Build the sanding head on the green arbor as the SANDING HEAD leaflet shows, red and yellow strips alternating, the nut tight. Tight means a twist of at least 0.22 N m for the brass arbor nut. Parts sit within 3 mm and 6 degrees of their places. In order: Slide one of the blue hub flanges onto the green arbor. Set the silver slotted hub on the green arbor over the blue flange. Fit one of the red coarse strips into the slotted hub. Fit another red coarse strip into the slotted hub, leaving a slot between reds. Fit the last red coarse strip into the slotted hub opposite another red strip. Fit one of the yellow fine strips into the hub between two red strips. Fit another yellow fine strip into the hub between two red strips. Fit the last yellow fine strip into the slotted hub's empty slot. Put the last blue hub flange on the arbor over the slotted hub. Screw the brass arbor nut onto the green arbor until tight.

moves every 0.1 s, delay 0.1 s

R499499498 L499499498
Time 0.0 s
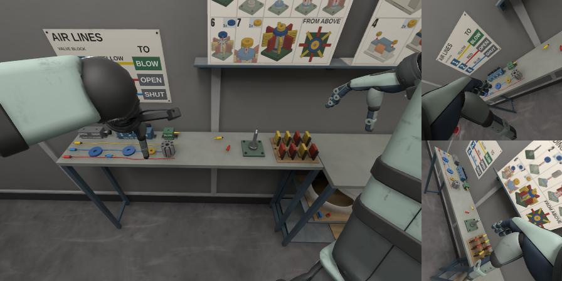C544 R580566340500600501458500591081t513490603i518589604m503590605r489590602e546509279 L457584335499600499543500409081t513510603i518411604m503411605r489410602e436520255 E475544

hold
L495499498500501500500
L489498498500502499500
L482498497500503499500e481504497
L475498495499504499500e474506496
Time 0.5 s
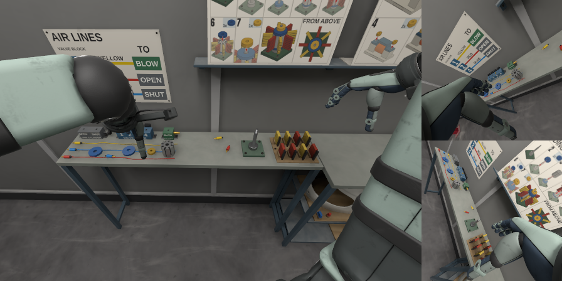C544 R580566340500600500458500591081t513490603i518589604m503590605r489590602e546509279 L455584335500600499541499409081t513510603i518411604m503411605r489410602e434520254 E475544

L469499493499505499500e468507493
L463500492499506498500e463509489
L458502489499506498500e459513486
L454505487500507499500e457517483
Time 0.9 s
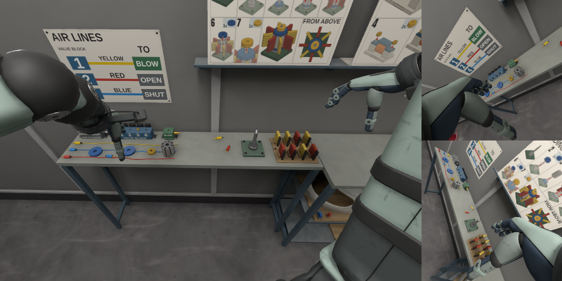C544 R580566340500600500458500591081t513490603i518589604m503590605r489590602e546509279 L443584332502600498535497406081t513510603i518411604m503411605r489410602e421523251 E475544

R500499499 L451508484500507499500e455521479
L449512481500507499500e456525476
L449515478501507499500e458528473
L451518476501507500500e461530470
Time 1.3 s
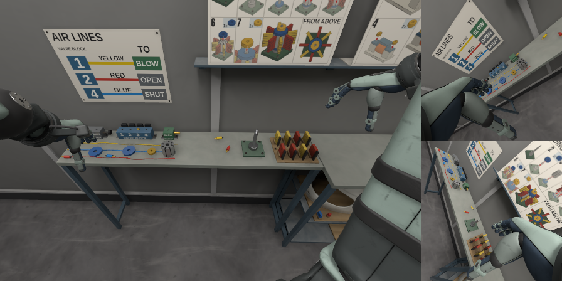C544 R580566340500600500458500591081t513490603i518589604m503590605r489590602e547509279 L423587326503600497525496403081t513510603i518411604m503411605r489410602e402532242 E475544

L453520474501506501500e466531470
L457522473501505501500e471532469
L461523473501505501500e476531469
L467522474501504501500e481529471
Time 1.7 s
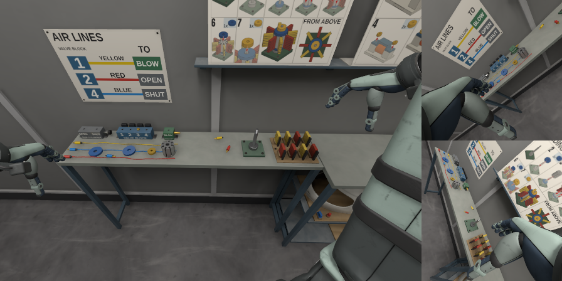C544 R580566340500600501458500591081t513490603i518589604m503590605r489590602e547509280 L403596316503600498516498401081t513510603i518411604m503411605r489410602e387545228 E475544

L472520475501503502500e486526473
L477518477501503502500e490523476
L482515481e493519480
L488511485500501501500
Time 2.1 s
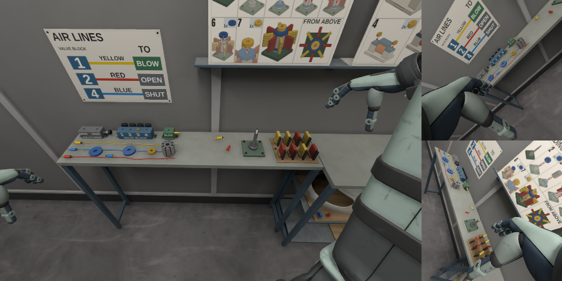C544 R580566340500600500458500591081t513490603i518589604m503590605r489590602e547509280 L391605306501600500510500400081t513510603i518411604m503411605r489410602e381557216 E475544

R501500499 L493507490500501501500
L497503495
hold
hold
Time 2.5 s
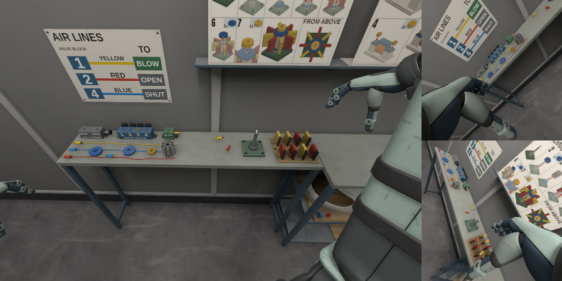C544 R580566340500600501458500591081t513490603i518589604m503590605r489590602e547509280 L387609301500600500508500400081t513510603i518411604m503411605r489410602e379561211 E475544

hold
hold
hold
L501498499
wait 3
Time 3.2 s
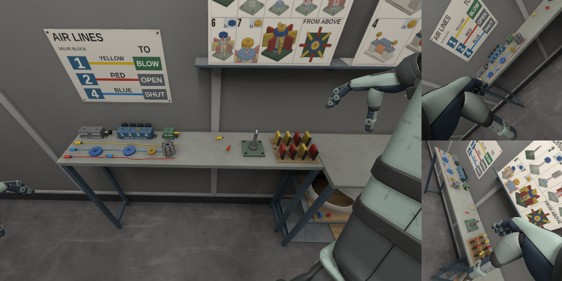C544 R580566340500600501458500591081t513490603i518589604m503590605r489590602e547509280 L387609301500600500509500400081t513510603i518411604m503411605r489410602e379561211 E475544

R501501500 L501499499
R500505504
R499512510500499501500e505502505
R497521518500499502500e511502506
R494529524500499503500e514503509
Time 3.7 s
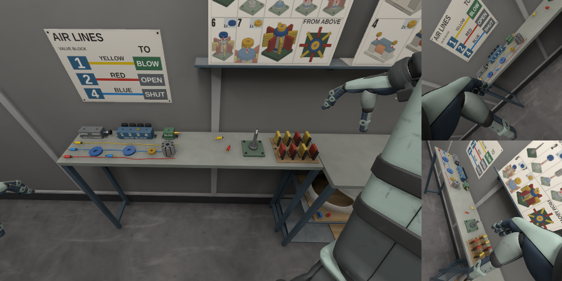C544 R579569343500600500457499591081t513490603i518589604m503590605r489590602e548510281 L387609301500600500509500400081t513510603i518411604m503411605r489410602e380561211 E475544

R490536527500498503500e516505512
R485542529500497502500e518507514
R480545528500497501500e519508514
R476546525500496500500e519509515
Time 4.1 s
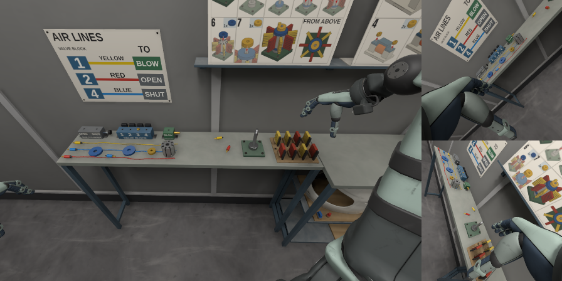C544 R574585355496600499454499589081t513490603i518589604m503590605r489590602e554512285 L387608301500600500509500400081t513510603i518411604m503411605r489410602e379561211 E475544

R472544520500496500500e519510514
R470539516500495499500e518510513
R470533512501495498500e517509511
R472527508501495498500e515509510
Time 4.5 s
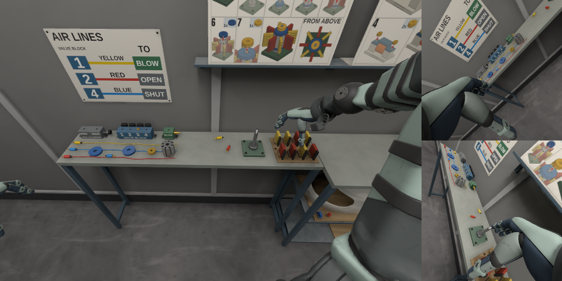C544 R562604364496600498448500586081t513490603i518589604m503590605r489590602e563515291 L387608301500600500509500400081t513510603i518411604m503411605r489410602e379561211 E475544

R476520504501495498500e512508508
R482514502501496498500e509506506
R488508501501498498500e506504504
R494504500501499499500
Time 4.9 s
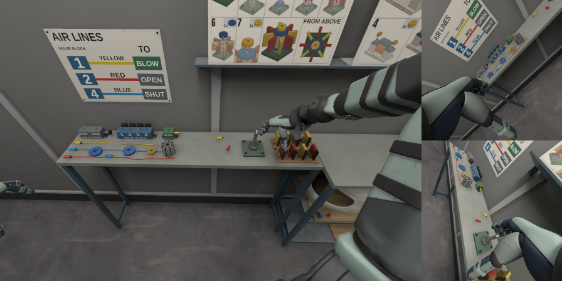C544 R553612366500600499443500582081t513490603i518589604m503590605r489590602e568519294 L387608301500600500509500400081t513510603i518411604m503411605r489410602e379561211 E475544

hold
hold
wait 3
R501498498
hold
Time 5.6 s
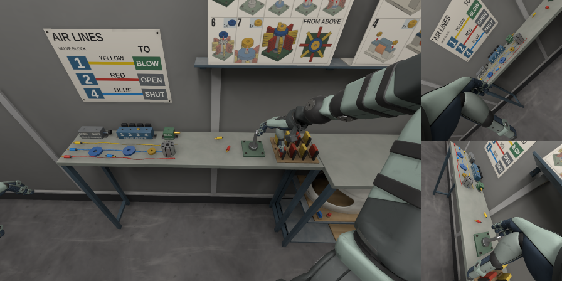C544 R552613367500600500443500582081t513490603i518589604m503590605r489590602e569519295 L387609301500600500509500400081t513510603i518411604m503411605r489410602e379561211 E475544

hold
hold
hold
B505499495
B514496484
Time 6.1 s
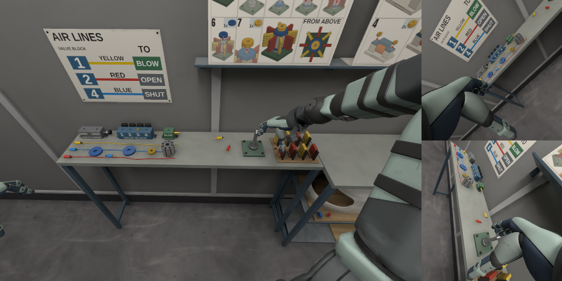C544 R552612366500600500443500582081t513490603i518589604m503590605r489590602e569519294 L387608301500600500509500400081t513510603i518411604m503411605r489410602e379561211 E475544

B524492472
B534489461
B543486452
B549484444
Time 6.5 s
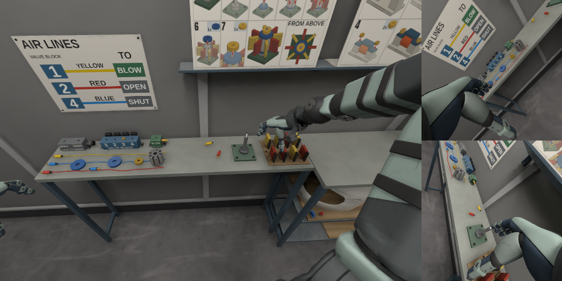C544 R552612367500600500443500582081t513490603i518589604m503590605r489590602e568519295 L387609302500600500509500400081t513510603i518411604m503411605r489410602e380561208 E475544

B552482440
B554481438
B553481438
B550483442
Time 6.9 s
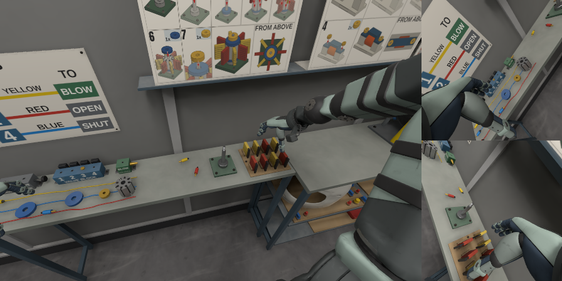C544 R552612366500600500443500582081t513490603i518589604m503590605r489590602e568519293 L387609301500600500508500400081t513510603i518411604m503411605r489410602e381561205 E475544

B546485447
B539487455
B530490465
B520494477
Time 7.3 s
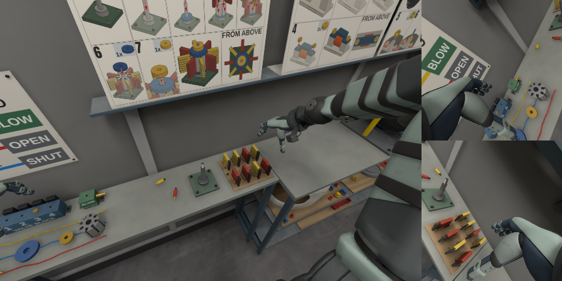C544 R552613366500600499443501582081t513490603i518589604m503590605r489590602e569519292 L387609300500600500509500400081t513510603i518411604m503411605r489410602e380560206 E475544

B509497489
hold
hold
hold
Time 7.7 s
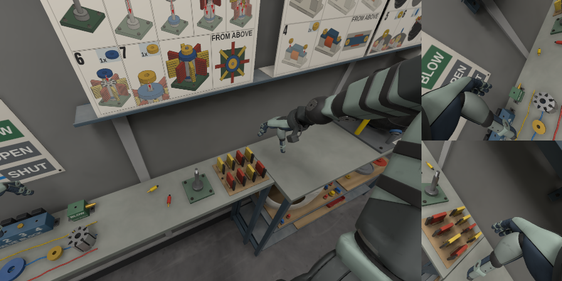C544 R552612366500600500443500582081t513490603i518589604m503590605r489590602e569519294 L387608300500600500509500400081t513510603i518411604m503411605r489410602e379561210 E475544

hold
hold
hold
hold
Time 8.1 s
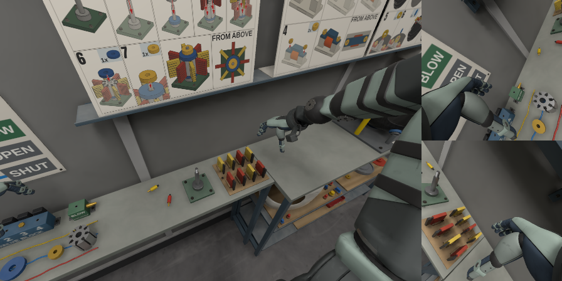C544 R552612366500600500443500582081t513490603i518589604m503590605r489590602e569519294 L387609301500600500508500400081t513510603i518411604m503411605r489410602e379560211 E475544

hold
hold
hold
E506498
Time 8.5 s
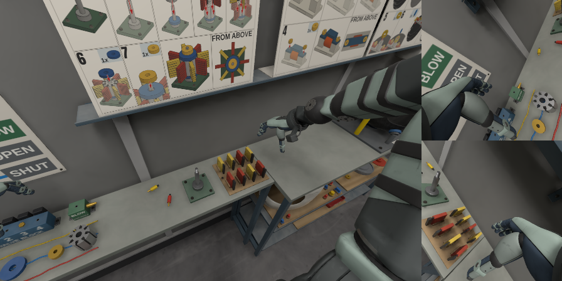C544 R552612366500600500443500582081t513490603i518589604m503590605r489590602e569519295 L387608301500600500509500400081t513510603i518411604m503411605r489410602e379561211 E475544

E526491
E556480
E581471
E588469
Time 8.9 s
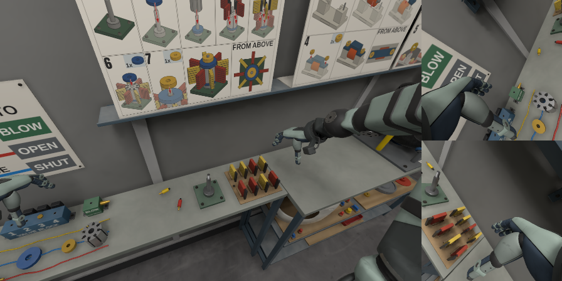C542 R569613358500600500454500589081t513490603i518589604m503590605r489590602e576520285 L397609315500600500495500400081t513510603i518411604m503411605r489410602e378561227 E483541

E571474
hold
hold
hold
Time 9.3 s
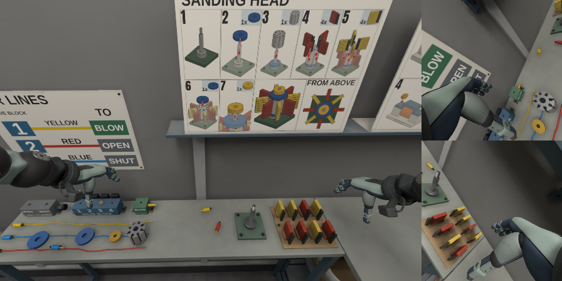C536 R601615333500600500481500598081t513490603i518589604m503590605r489590602e588522261 L424611340500600500468500405081t513510603i518411604m503411605r489410602e381563261 E499535

hold
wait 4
Li499500500m500510501r500506501
Li497500500m500537490r500528499
Li496500500m501549469r501552479
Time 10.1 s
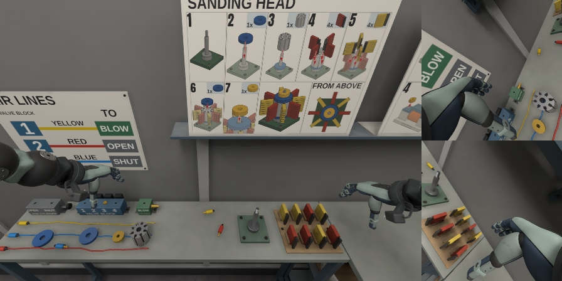C535 R603615332500600500482500598081t513490603i518589604m503590605r489590602e588522260 L426611341500600500466500406081t513510603i518411604m503413606r489411602e381563262 E500535

Li496500500m502536462r502547457
Lm501516471r500526460
Lm501504488r500505478
Lm500502494r501501493
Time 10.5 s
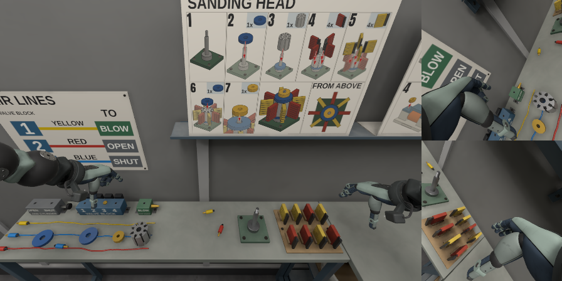C535 R603615332500600500482500598081t513490603i518589604m503590605r489590602e588522260 L426611341500600500466500406061t513510603i513411604m505462569r491467565e381563262 E500535

Lm500500496r501500496
L495503498500501498500t500497501i500507502m500500497r501499496
L485512498498502495500t500495501
L473522497497503492500t500496501
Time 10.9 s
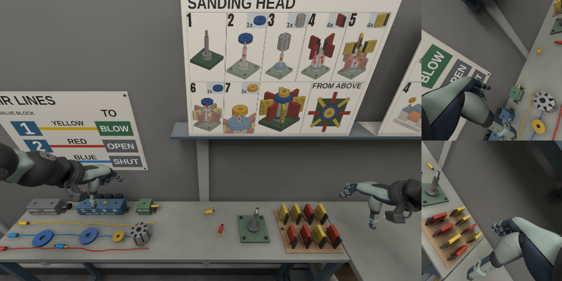C535 R603615332500600500482500598081t513490603i518589604m503590605r489590602e588522260 L425612341501600500466500406059t513510603i513413604m505463563r492467557e381564262 E500535

L465529496496505489500t500496501i500502500
L459534496495506487500t500493502i500506501
L457536496494507487500t500499500i500499500
L458537496494506487500t500496501i500503501
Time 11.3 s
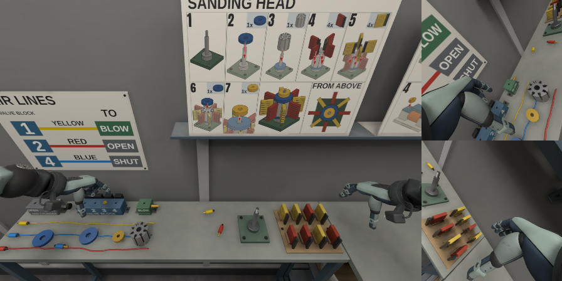C535 R603615332500600500482500598081t513490603i518589604m503590605r489590602e589522260 L412623340516599493460500408050t513504605i513420606m505463562r492466556e377572256 E500535

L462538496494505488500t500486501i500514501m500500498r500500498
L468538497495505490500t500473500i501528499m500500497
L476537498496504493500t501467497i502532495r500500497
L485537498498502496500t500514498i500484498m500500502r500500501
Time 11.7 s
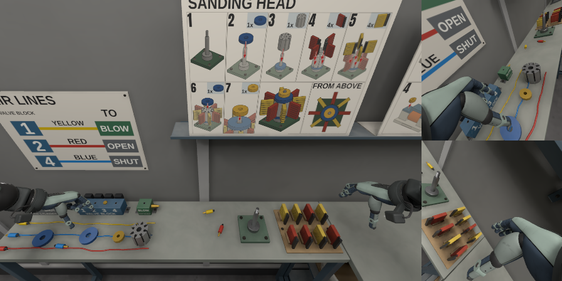C535 R603615332500600500482500598081t513490603i518589604m503590605r489590602e589522260 L398638338531594484453500412036t513495607i513429607m505463561r492466554e379576261 E500535

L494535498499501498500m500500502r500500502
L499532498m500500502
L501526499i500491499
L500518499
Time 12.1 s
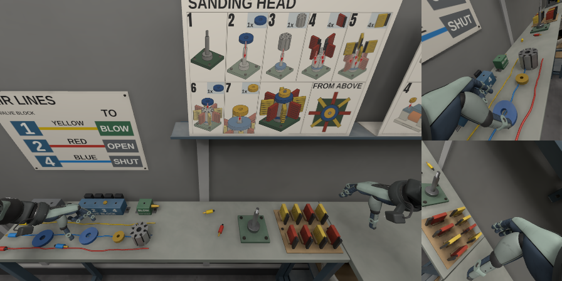C535 R603615332500600500482500598081t513490603i518589604m503590605r489590602e589522259 L392653337536591479450500413041t513497606i513423606m505463562r492466555e381581267 E500535

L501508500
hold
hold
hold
